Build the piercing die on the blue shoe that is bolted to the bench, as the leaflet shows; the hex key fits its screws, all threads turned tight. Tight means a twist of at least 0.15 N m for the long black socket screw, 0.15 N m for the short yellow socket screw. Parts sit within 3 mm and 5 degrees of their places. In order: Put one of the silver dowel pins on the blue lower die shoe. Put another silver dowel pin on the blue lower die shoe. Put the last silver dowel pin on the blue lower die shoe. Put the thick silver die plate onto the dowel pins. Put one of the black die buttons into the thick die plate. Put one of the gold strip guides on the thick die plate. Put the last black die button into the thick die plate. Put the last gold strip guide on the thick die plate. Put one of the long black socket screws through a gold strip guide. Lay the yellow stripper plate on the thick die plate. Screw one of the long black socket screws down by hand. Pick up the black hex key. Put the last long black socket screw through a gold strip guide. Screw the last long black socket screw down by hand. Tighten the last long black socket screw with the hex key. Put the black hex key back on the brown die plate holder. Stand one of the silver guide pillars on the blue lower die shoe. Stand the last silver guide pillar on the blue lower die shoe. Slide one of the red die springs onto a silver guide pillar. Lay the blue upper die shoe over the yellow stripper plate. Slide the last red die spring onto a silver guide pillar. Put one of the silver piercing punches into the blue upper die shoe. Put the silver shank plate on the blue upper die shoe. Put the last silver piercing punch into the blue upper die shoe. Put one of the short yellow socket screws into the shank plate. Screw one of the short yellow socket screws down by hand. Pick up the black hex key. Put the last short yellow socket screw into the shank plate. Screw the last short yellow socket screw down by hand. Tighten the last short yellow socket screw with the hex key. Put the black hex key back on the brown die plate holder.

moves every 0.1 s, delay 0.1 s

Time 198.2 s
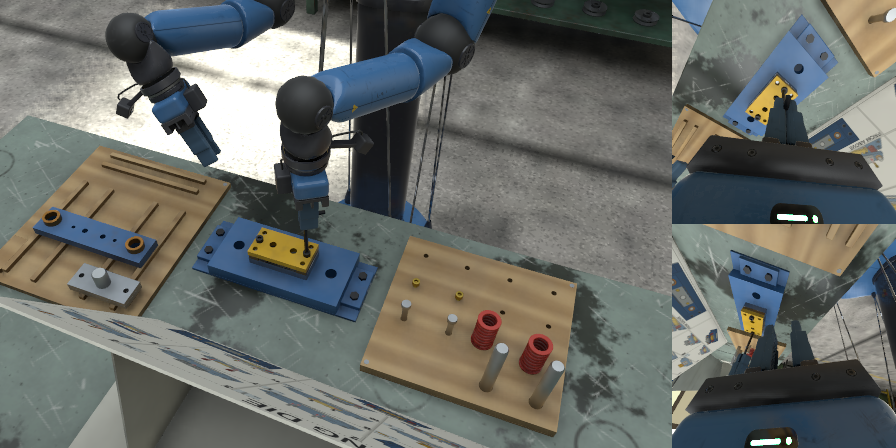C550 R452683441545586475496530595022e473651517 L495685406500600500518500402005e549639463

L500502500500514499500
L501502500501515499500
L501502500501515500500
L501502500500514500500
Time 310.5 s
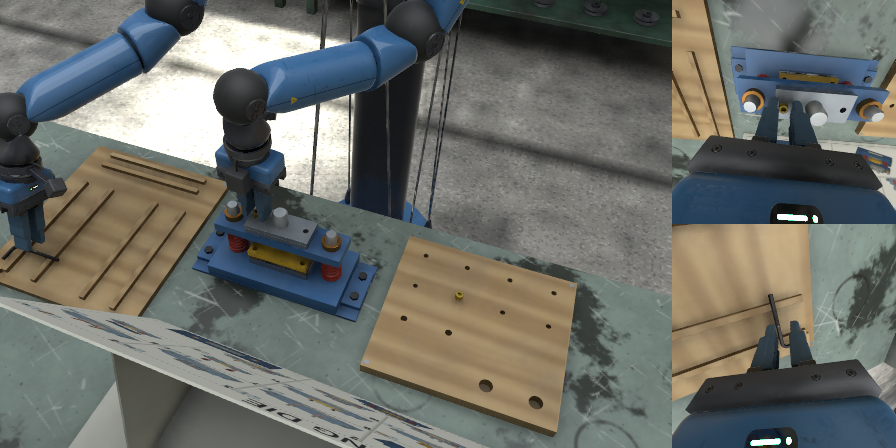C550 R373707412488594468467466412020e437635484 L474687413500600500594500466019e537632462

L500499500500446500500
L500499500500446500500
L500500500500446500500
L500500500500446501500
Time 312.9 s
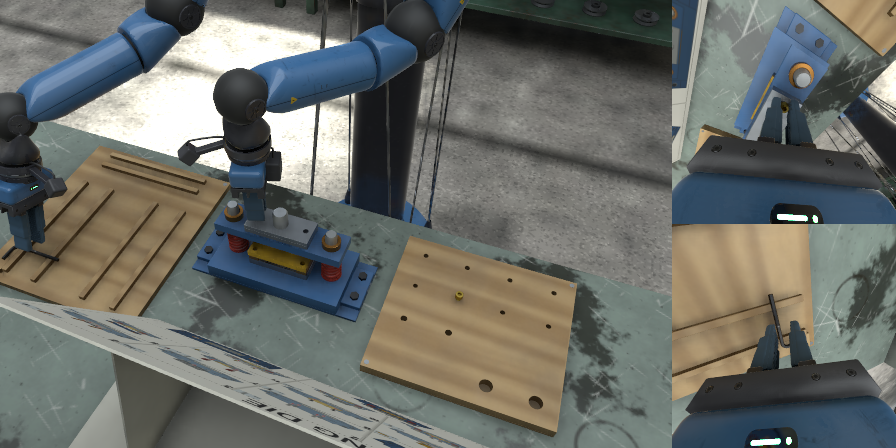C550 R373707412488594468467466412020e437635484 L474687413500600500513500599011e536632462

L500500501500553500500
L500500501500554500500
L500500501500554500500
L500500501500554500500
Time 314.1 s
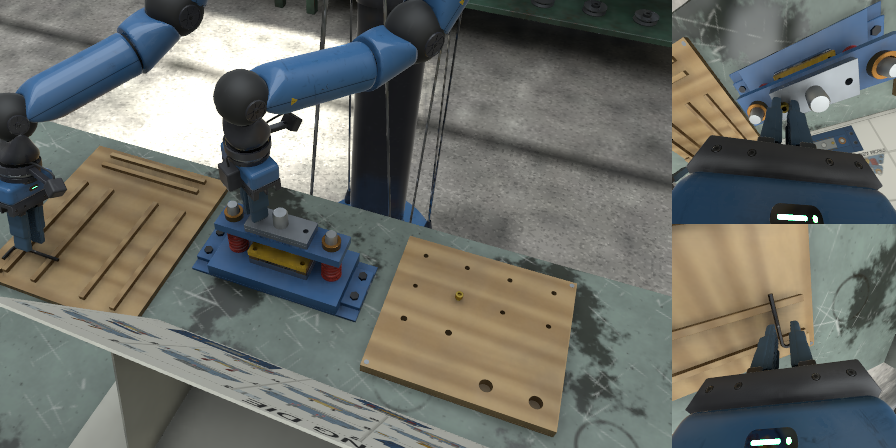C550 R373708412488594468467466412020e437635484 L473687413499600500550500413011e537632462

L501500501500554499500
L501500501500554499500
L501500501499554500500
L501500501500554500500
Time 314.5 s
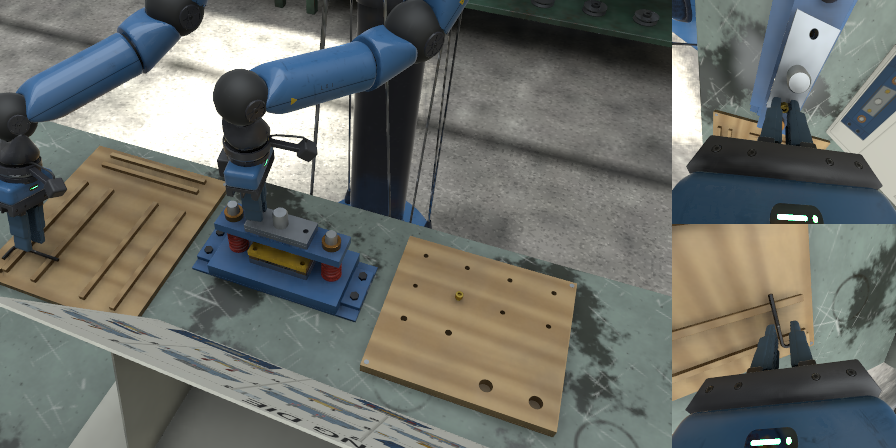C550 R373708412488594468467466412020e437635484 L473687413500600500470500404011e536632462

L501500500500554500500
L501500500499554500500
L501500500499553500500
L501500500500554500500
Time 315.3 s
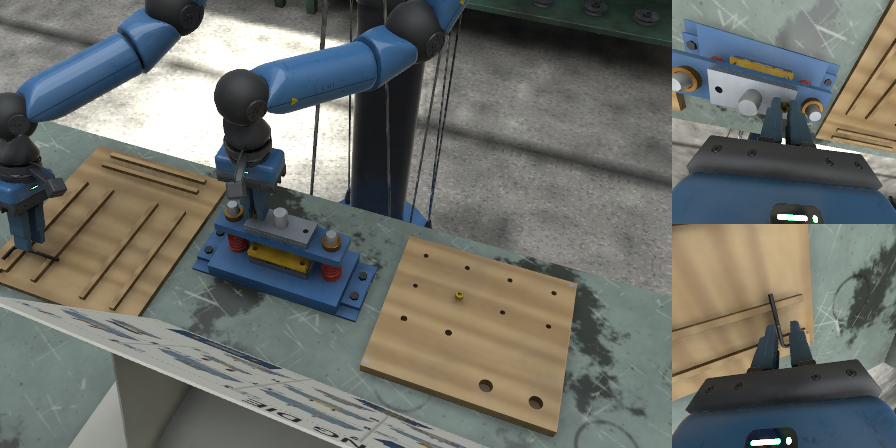C550 R373708412488594468467466412020e437635484 L473687413500600500407500538011e537633462

hold
hold
hold
L500500500500500500510
L500500500500500500508
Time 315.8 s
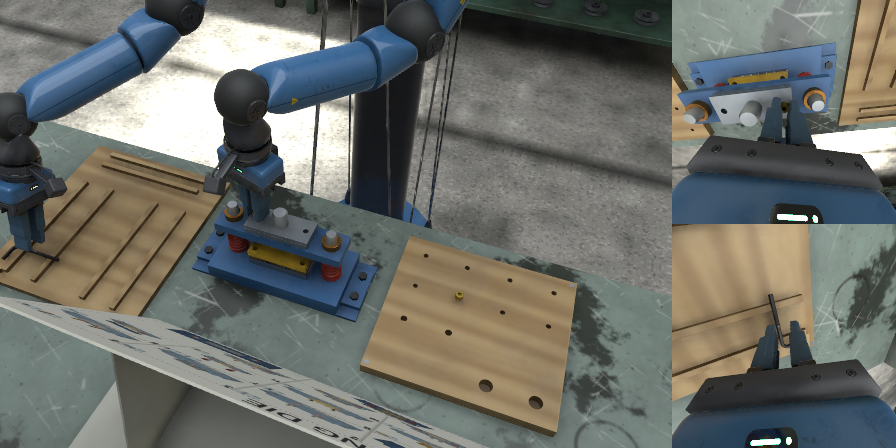C550 R373707412488594468467466412020e437635484 L473687413500600500421500561011e537633462

hold
hold
hold
hold
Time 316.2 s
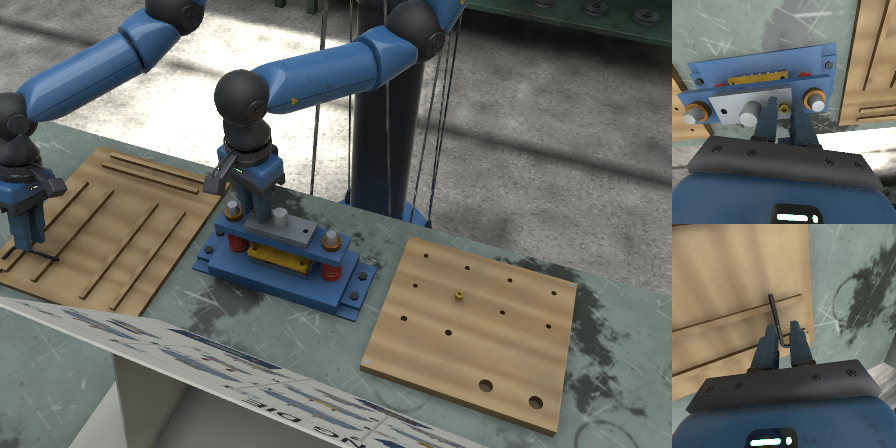C550 R373707412488594468467466412020e437635484 L473687413500600500421500562019e537633462

L500499501500488500500
L501499501500466500500
L501500500500451500500
L500500500500447500500
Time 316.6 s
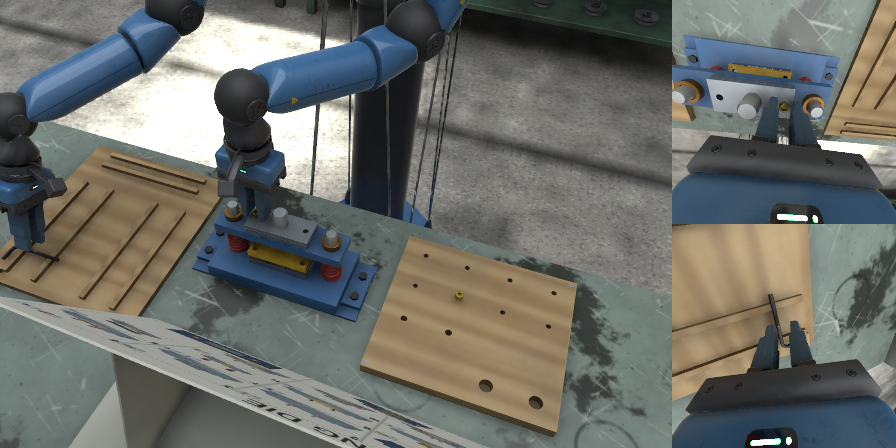C550 R373707412488594468467466412020e437635484 L474687413500600500405500531019e537633462

L500499500500446500500
L500499500500446500500
L500500500501446500500
L500500500501446500500
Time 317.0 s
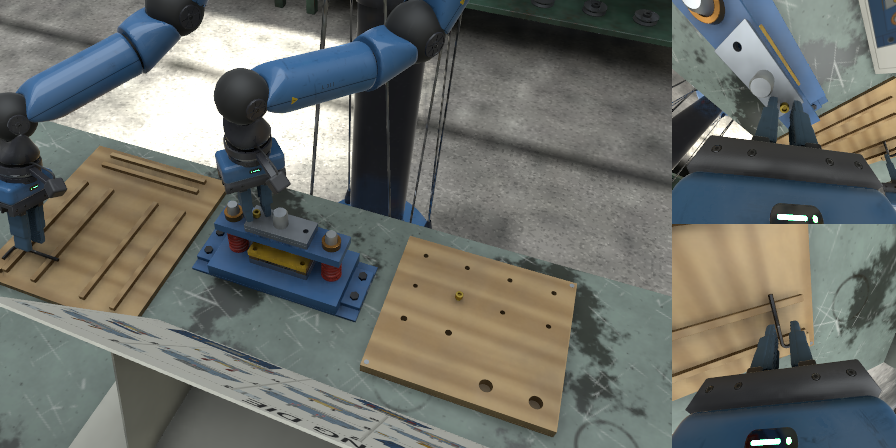C550 R373707412488594468467466412020e437635484 L473687413500600500413500451019e537633462

L500500500500446500500
L500500500500446500500
L500500501500447500500
L501499500500447500500
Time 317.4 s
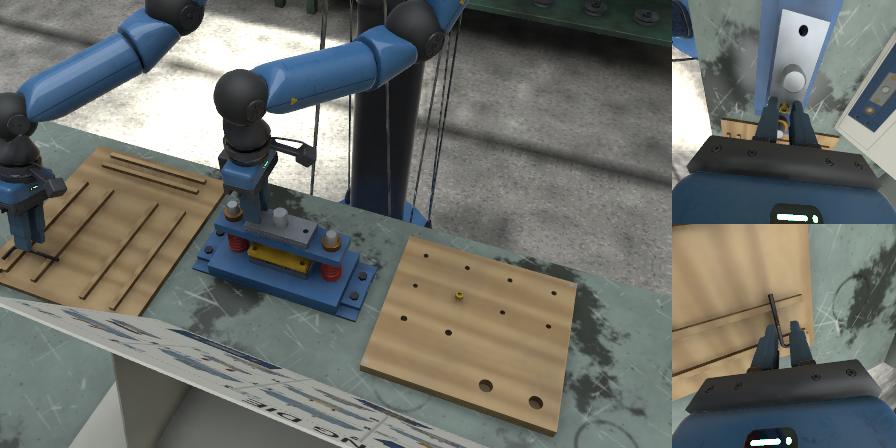C550 R373707412488594468467466412020e437635484 L473687413500600500477500403019e537633462

L501499500500446500500
L500500500501446500500
L500500501501446500500
L500499500500446500500
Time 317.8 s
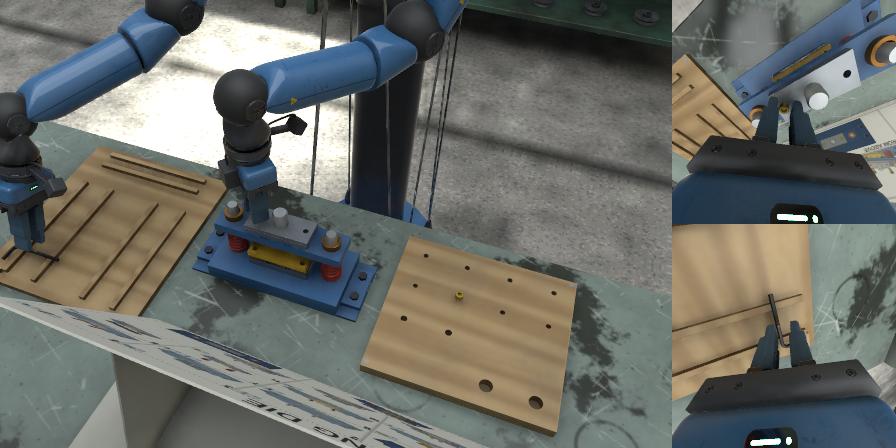C550 R373707412488594468467466412020e437635484 L473687413500600500556500417019e536632462

L500500500500446500500
L500500500500446500500
L500499500500446500500
L500499500500447500500
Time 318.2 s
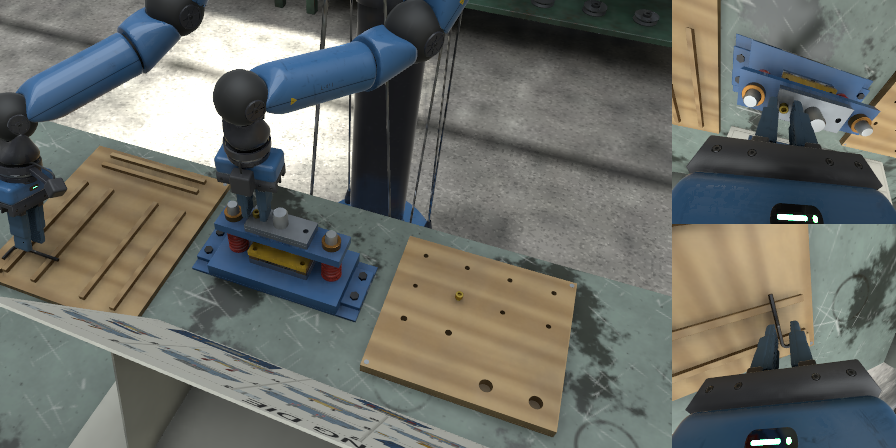C550 R373707412488594468467466412020e437635484 L473687413500600500599500486019e536632462

L500500500500447501500
L501500501500446501500
L501500501500446500500
L500500500500446500500
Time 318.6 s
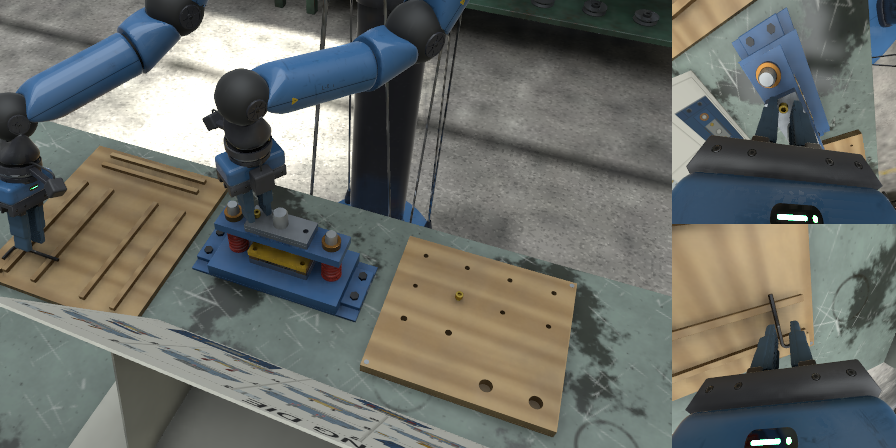C550 R373708412488594468467466412020e437635484 L474687413500600500577500563019e537633462

L500500500500446500500
L500499500500446500500
L500499500500447500500
L500500500500447500500
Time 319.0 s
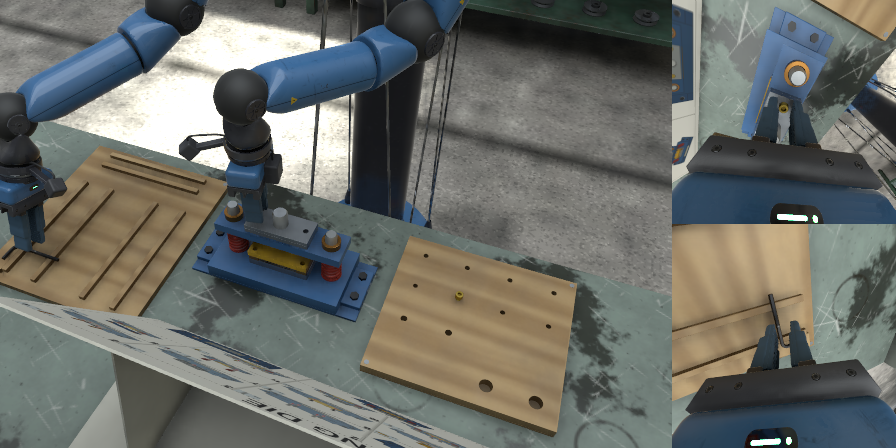C550 R373707412488594468467466412020e437635484 L473687413500600500506500600019e537633462

L500500500500459500500
L500499500500480501500
hold
hold
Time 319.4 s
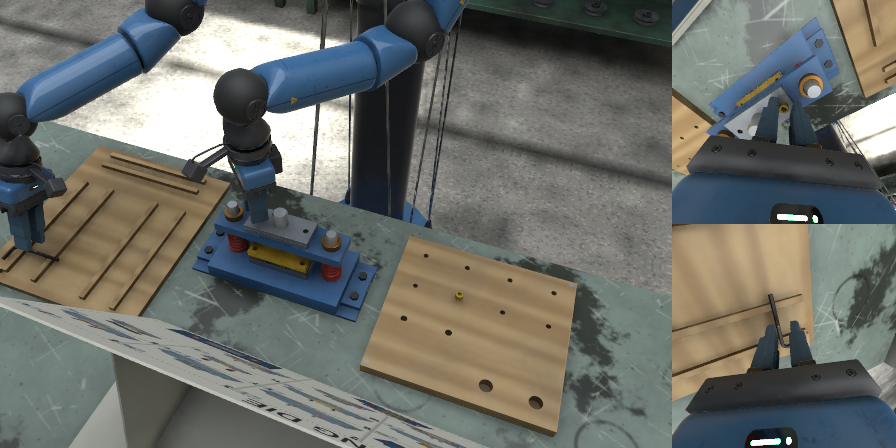C550 R373707412488594468467466412020e437635484 L473687413500600500459500591019e537633462

L500500501500500500480
hold
hold
hold
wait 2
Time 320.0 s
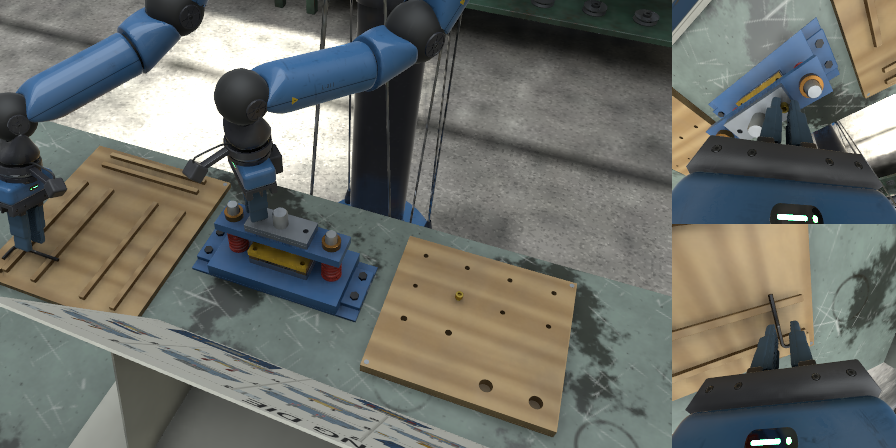C550 R373707412488594468467466412020e437635484 L473687413500600500459500591012e537633462

L500500501500513500500
L500500500500535500500
L500500500500549500500
L500500501500553500500
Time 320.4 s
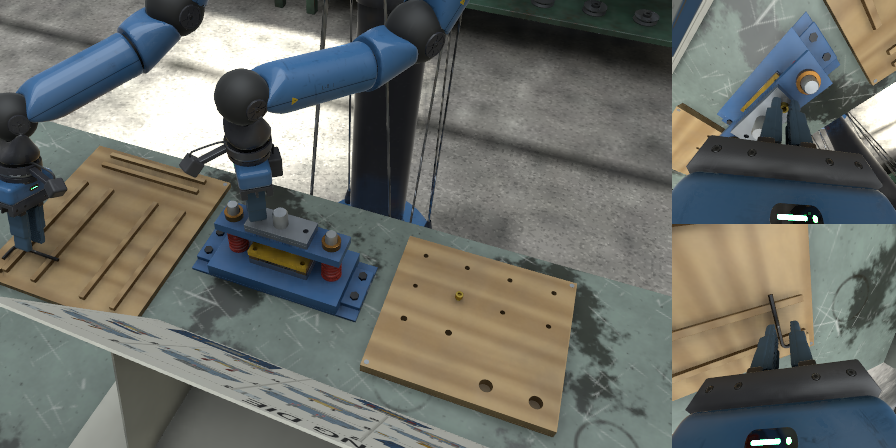C550 R373707412488594468467466412020e437635484 L473687413500600500483500599011e537633462

L500500501500554499500
L500500501500553500500
L500500501500554500500
L500500501500554500500
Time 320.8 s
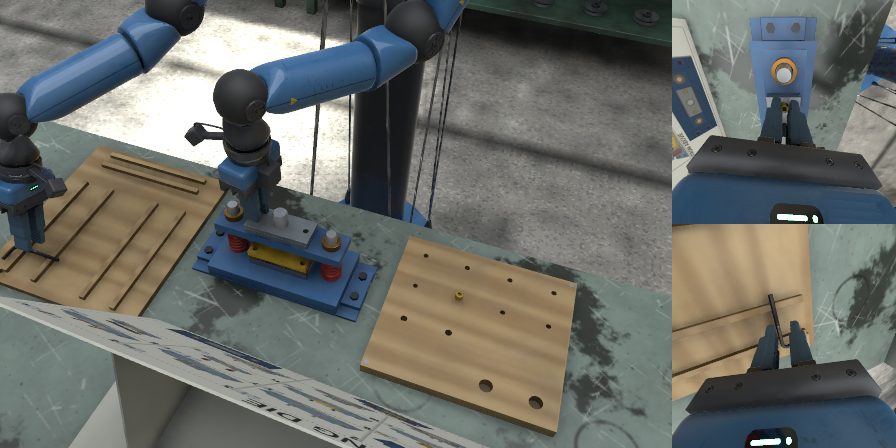C550 R373708412488594468467466412020e437635484 L473687413500600500560500580011e537632462

L500500501500554500500
L500500501500553500500
L500500501500554500500
L501500501500554500500
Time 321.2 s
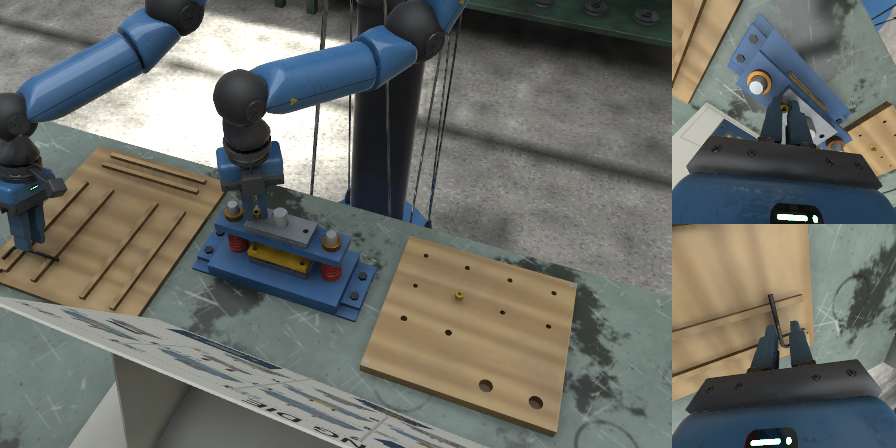C550 R373708412488594468467466412020e437635484 L473687413500600500600500510011e536632462

L501500501500554500500
L501500501500554500500
L501500501500553500500
L501500501500553500500
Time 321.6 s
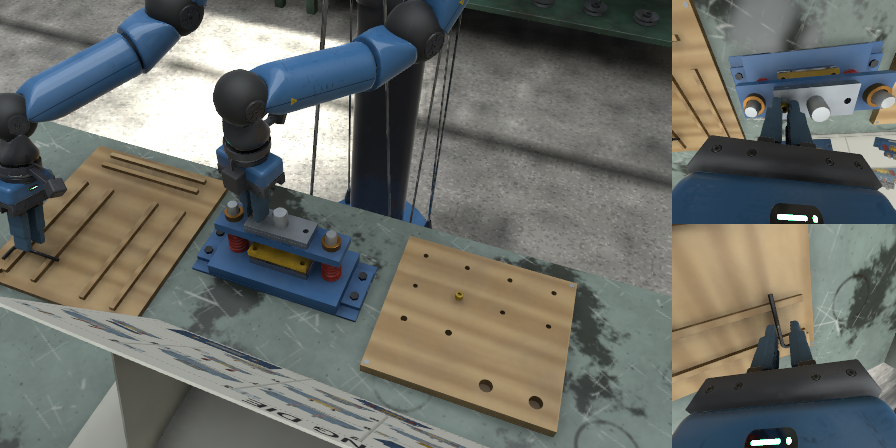C550 R373708412488594468467466412020e437635484 L473687413500600500574500433011e536632462

L501500501500554500500
L501500501500554500500
L501500501499554500500
L501500501499554500500
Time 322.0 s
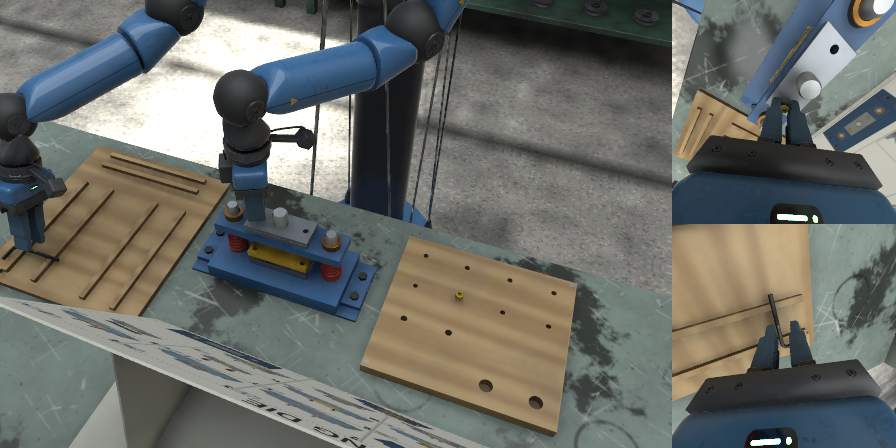C550 R373708412488594468467466412020e437635484 L473687413500600500501500400011e536632462

L501500501500554500500
L501500501500554500500
L501500500500554500500
L501500500500553499500
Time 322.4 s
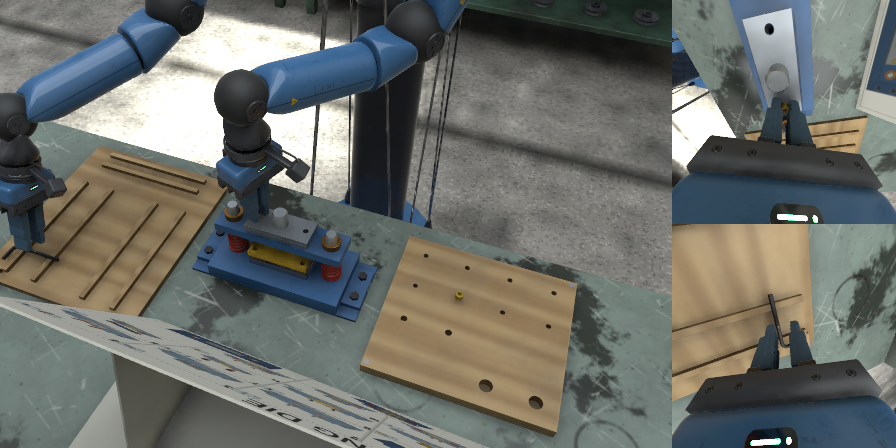C550 R373708412488594468467466412020e437635484 L473687413499600500427500432011e537633462

L501500500499553500500
L501500500499554500500
L501500501500554500500
L501500501500554500500
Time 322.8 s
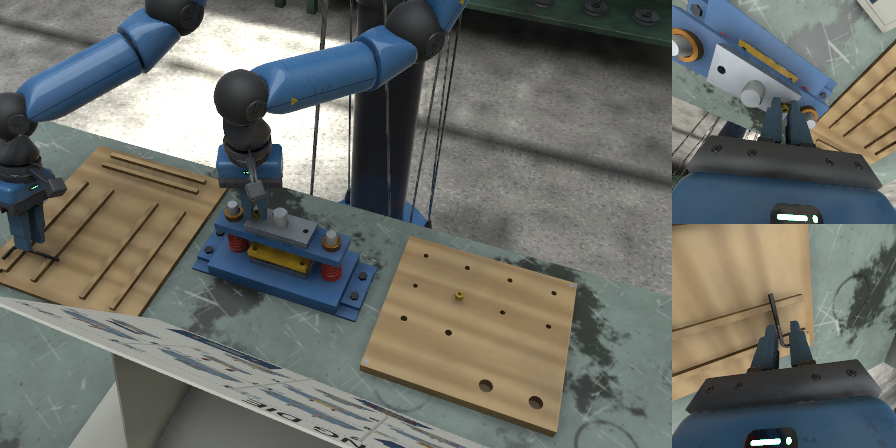C550 R373708412488594468467466412020e437635484 L473687413500600500400500507011e537633462

L500500501500542500500
L500500500500520500500
hold
hold
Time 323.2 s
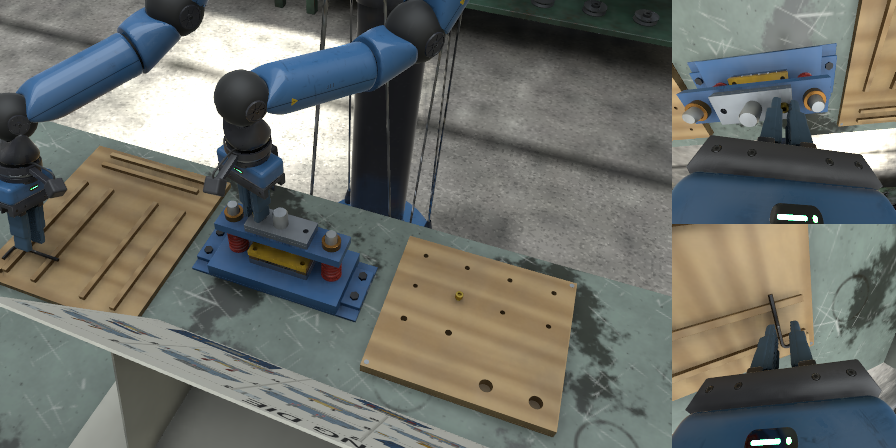C550 R373707412488594468467466412020e437635484 L473687413500600500421500562011e537632462

hold
L501500500500500500510
L501500501500500500508
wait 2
L500499500
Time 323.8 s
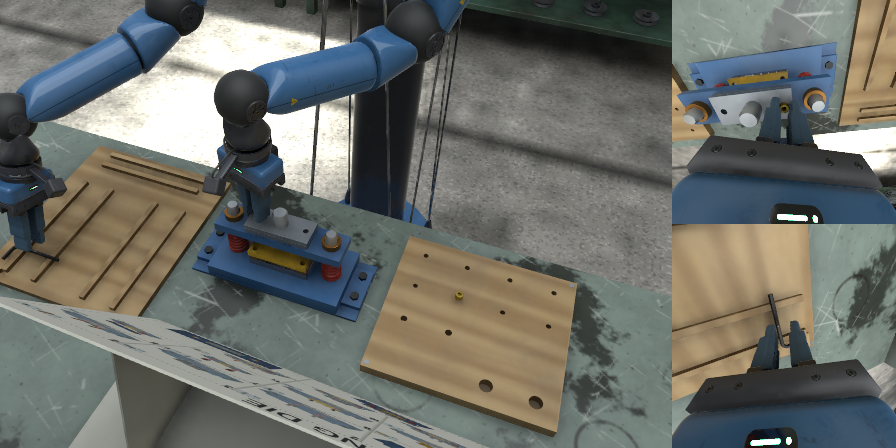C550 R373708412488594468467466412020e437635484 L474688413500600500421500562021e537633462

hold
L500500500500487500500
L500500500500465500500
L500500500500451500500
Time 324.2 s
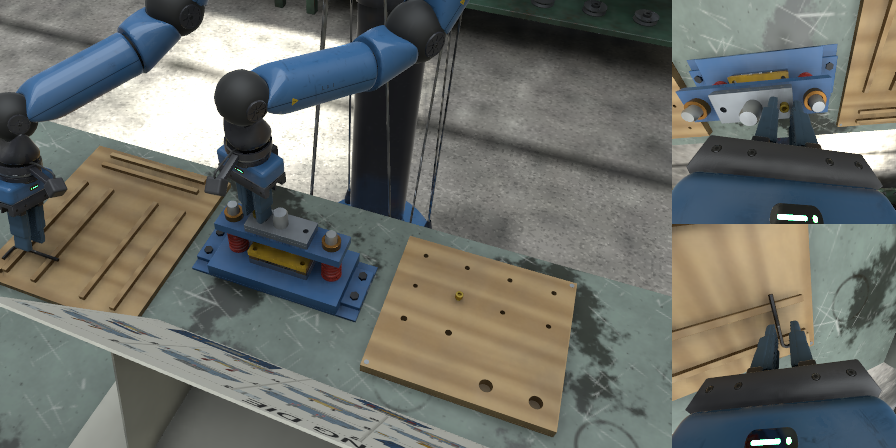C550 R373707412488594468467466412020e437635484 L474688413500600500417500555019e537633462

L500499500500447500500
L500499500500447500500
L500499500500446500500
L500500500500446500500
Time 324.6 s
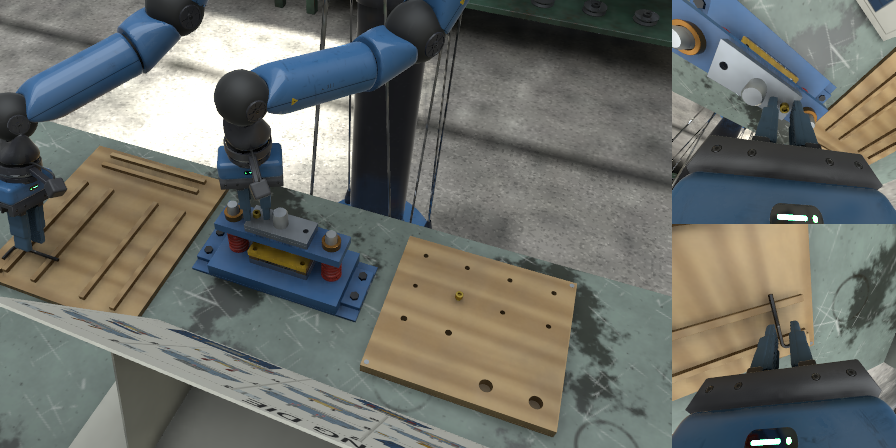C550 R373707412488594468467466412020e437635484 L474687413500600500402500480019e537633462

L500500500500446500500
L500500500500446500500
L500500501501446500500
L500500501501446500500
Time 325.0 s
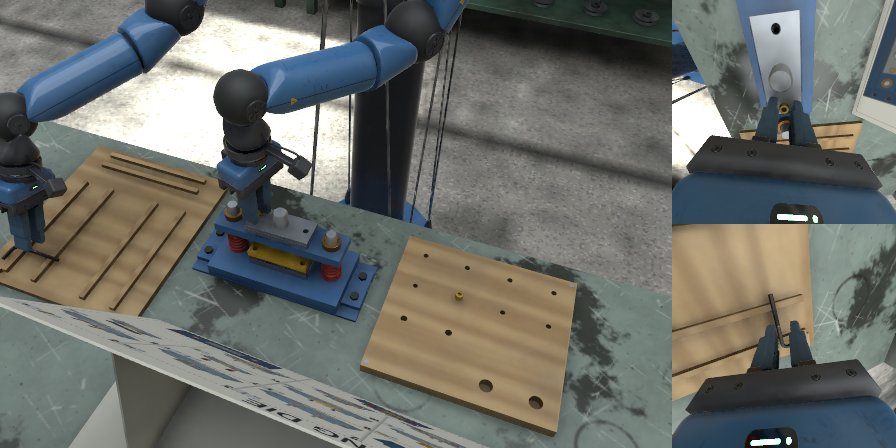C550 R373707412488594468467466412020e437635484 L473688413500600500449500414019e536633462

L501499500500447500500
L501499500500447500500
L500500500500446500500
L500500500500446500500
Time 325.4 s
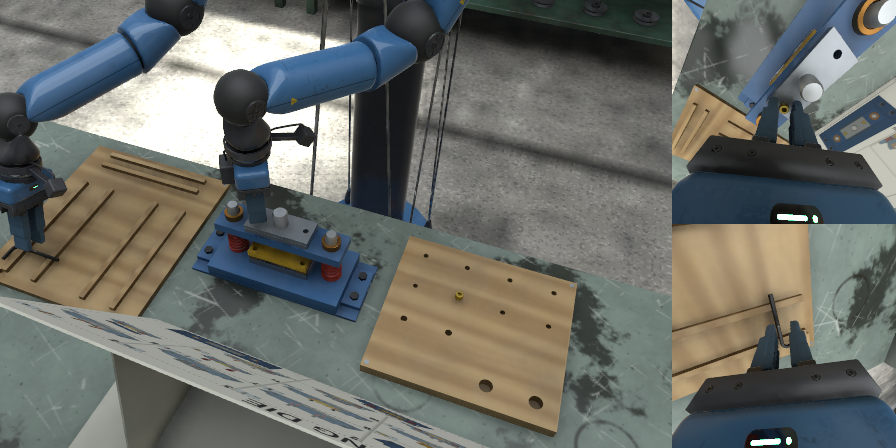C550 R373707412488594468467466412020e437635484 L474687413500600500528500404019e537633462

L500500500500447500500
L500500500500446500500
L500499500500446501500
L500499501500446501500
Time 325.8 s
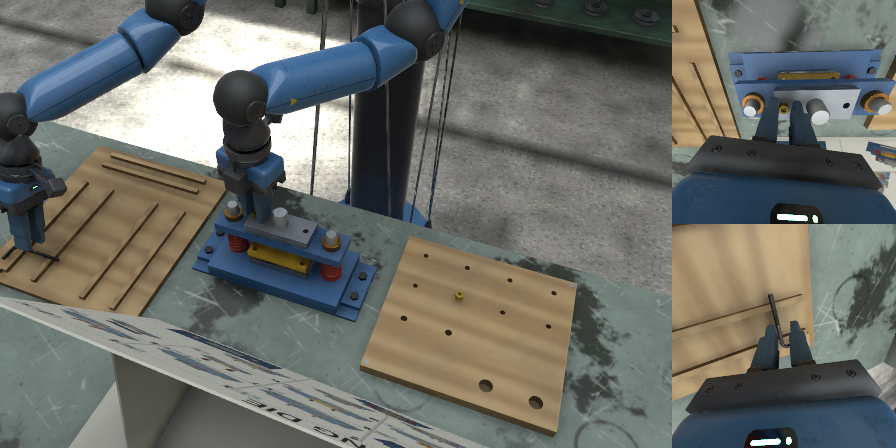C550 R373707412488594468467466412020e437635484 L474688413500600500590500456019e536632462

L501500501500446500500
L500500500500446500500
L500500500501446500500
L500499500501447500500
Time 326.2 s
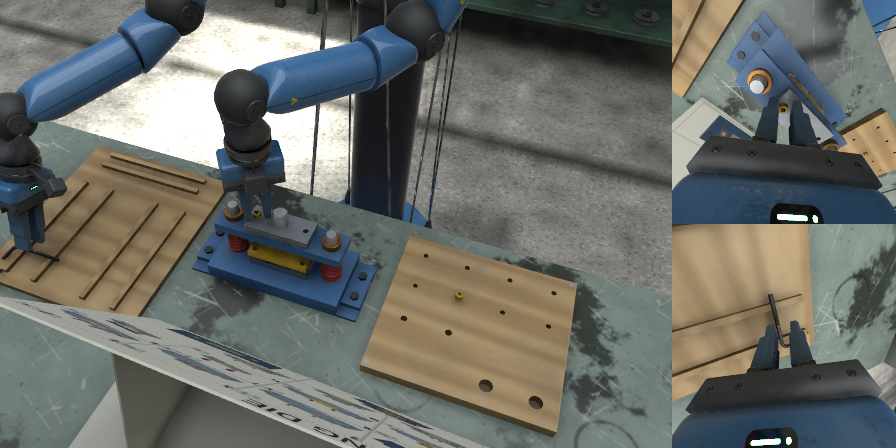C550 R373707412488594468467466412020e437635484 L474688413500600499593500537019e537633462

L500499500500447500500
L500500500500446500500
L500500500500446500500
L500500500500446500500
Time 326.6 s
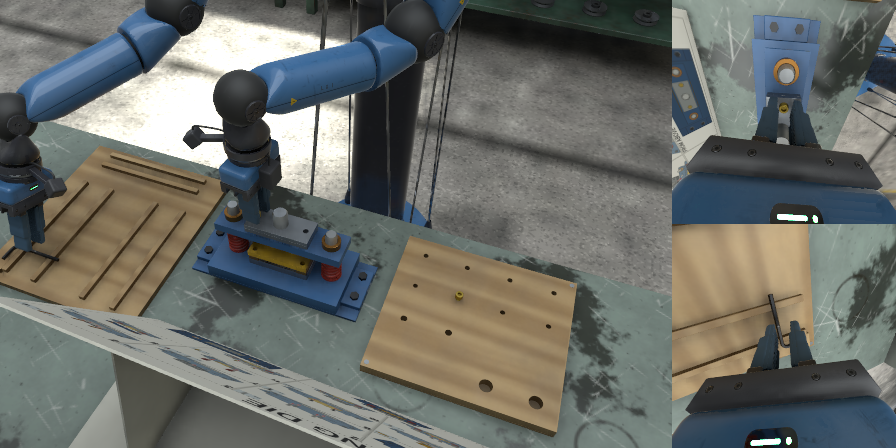C550 R373708412488594468467466412020e437635484 L473688413500600500536500593019e536632462

L500500501500446500500
L500499501500459500500
L500499500500481500500
hold
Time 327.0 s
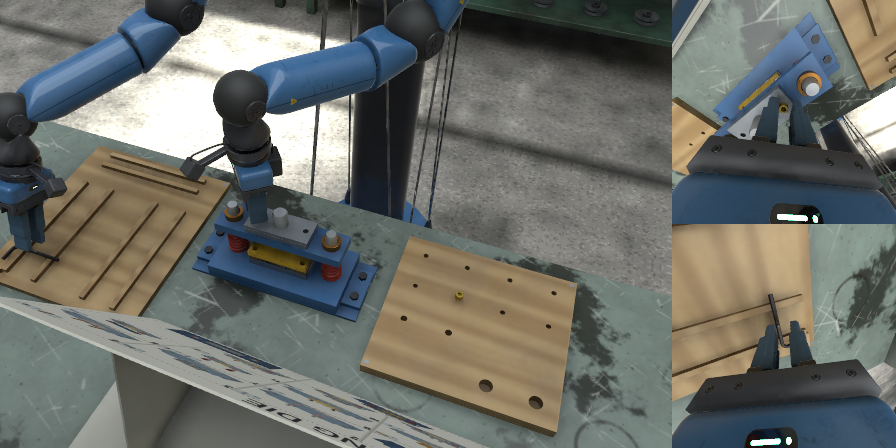C550 R373707412488594468467466412020e437635484 L473687413500600500463500593019e536632462

L501500500
L501500500500500500480
hold
hold
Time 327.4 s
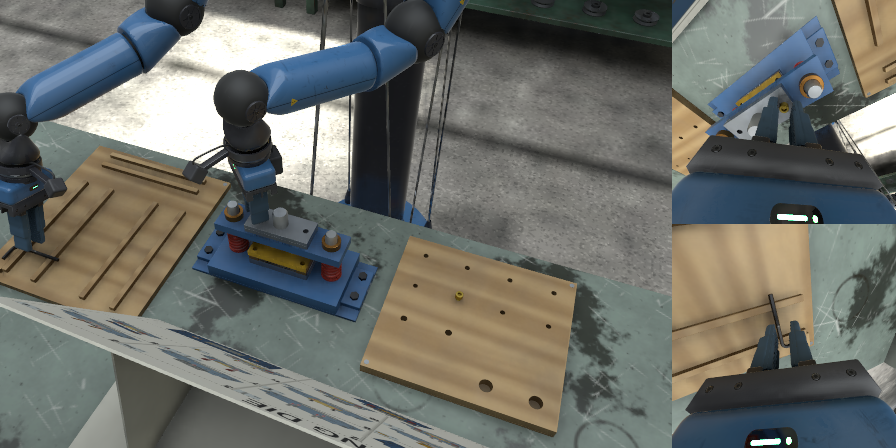C550 R373707412488594468467466412020e437635484 L474688413500600500459500591019e536632462

hold
hold
hold
L500499500499513500500
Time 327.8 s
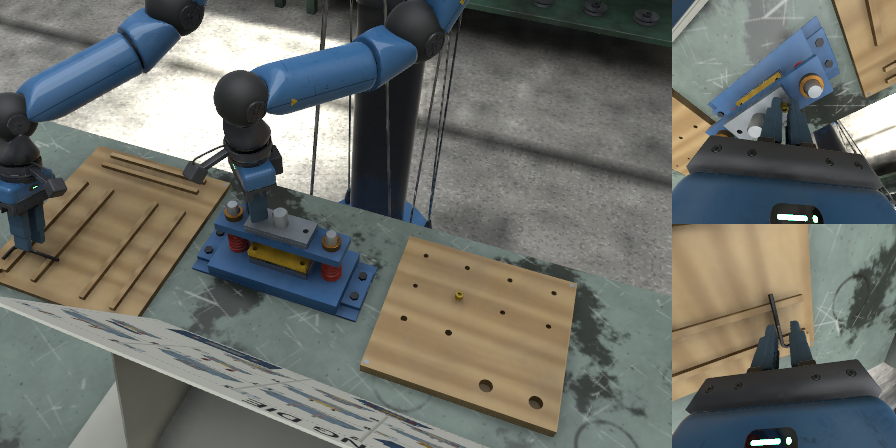C550 R373707412488594468467466412020e437635484 L474688413500600500459500591011e536632462

L500500500499535500500
L500500500500549500500
L500500501500553500500
L500500501500553500500
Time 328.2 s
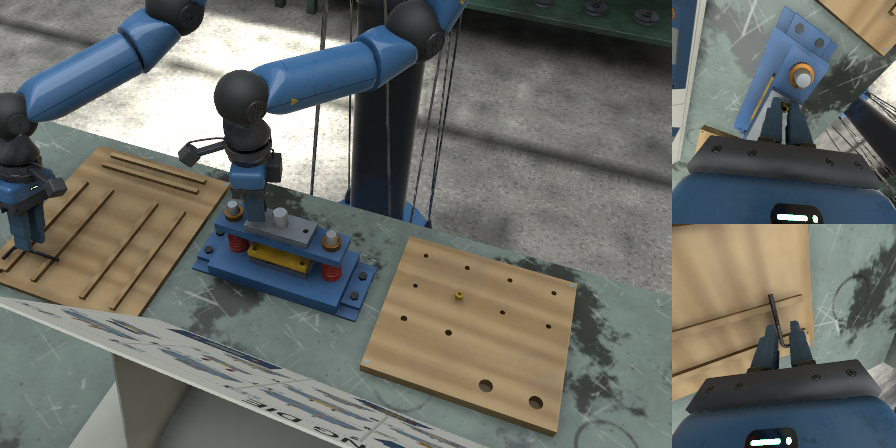C550 R373707412488594468467466412020e437635484 L474688413500600500513500599011e537632462

L500500501500554500500
L500500501500554500500
L500500501500554500500
L500500501500554500500
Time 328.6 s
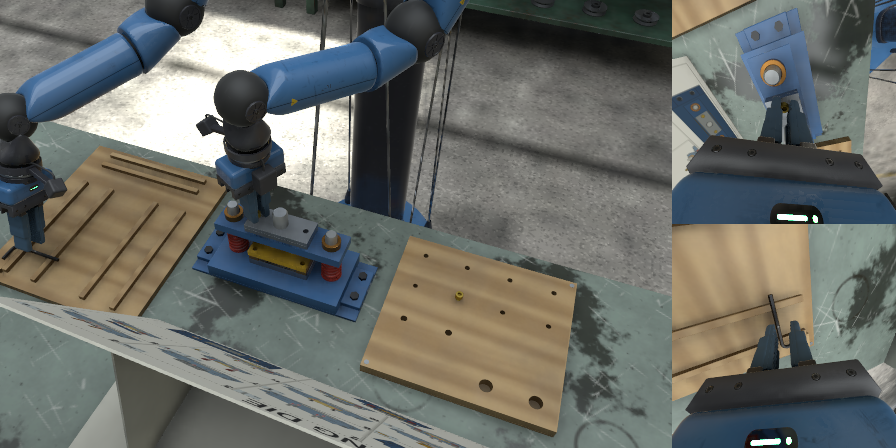C550 R373708412488594468467466412020e437635484 L474688413500600500582500557011e537633462

L500500501500554500500
L500500501500554500500
L500500501500554500500
L501500501500554500500
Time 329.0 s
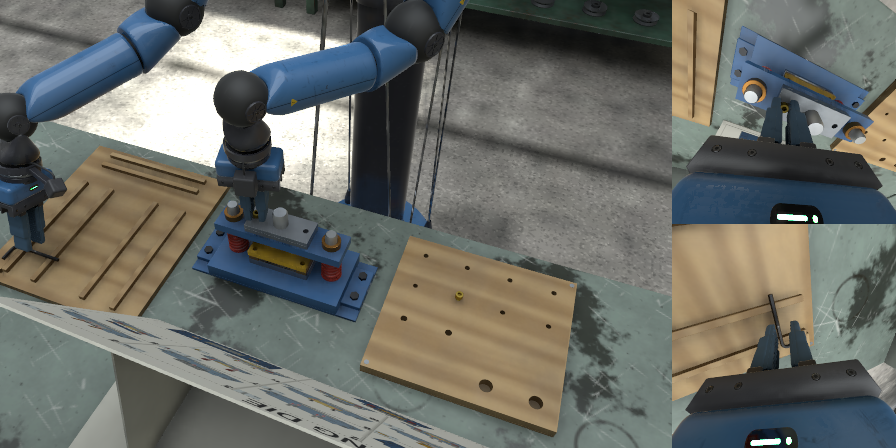C550 R373708412488594468467466412020e437635484 L473688413500600500598500478011e536632462

L501500501500554500500
L501500501500553500500
L501500501500553500500
L501500501499554500500
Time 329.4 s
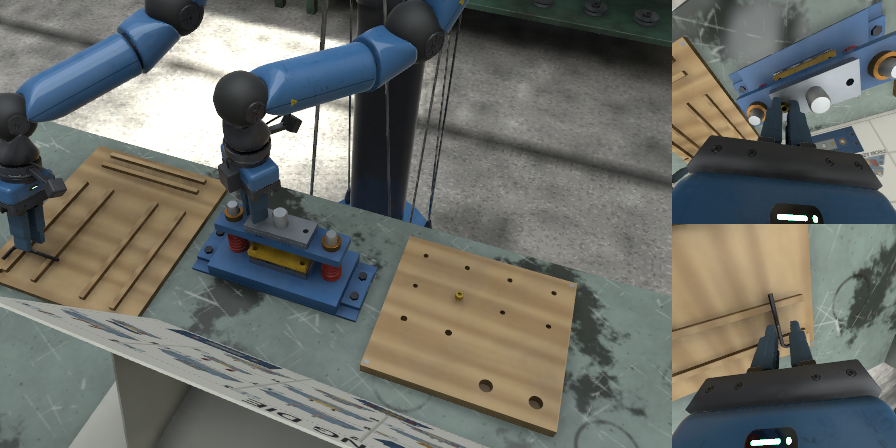C550 R373708412488594468467466412020e437635484 L473688413500600500550500414011e536632462

L501500501499554500500
L501500501500554499500
L501500501500554499500
L501500501500554500500
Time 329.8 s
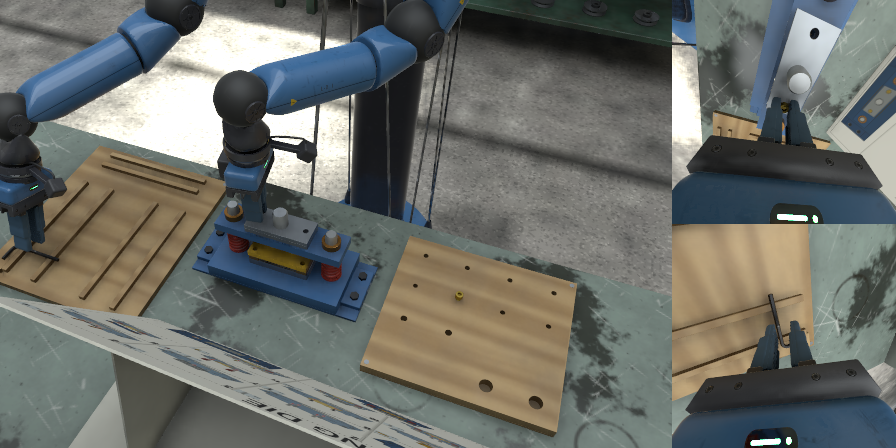C550 R373708412488594468467466412020e437635484 L473688413500600500470500405011e536632462

L501500500500554500500
L501500500499553500500
L501500500499553500500
L501500500500554500500
